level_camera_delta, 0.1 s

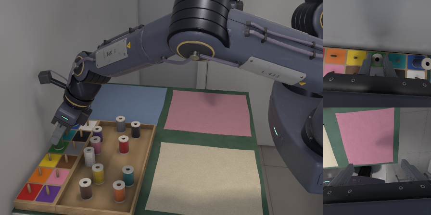R 184 349 998, 0 100 0, 13 0 99, 110. L -259 512 735, -49 87 6, 13 0 99, 24. Base. Camera 570, 0 50 86, 100 -1 0

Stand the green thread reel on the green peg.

R500500500 L500500500500500500512 B500500500
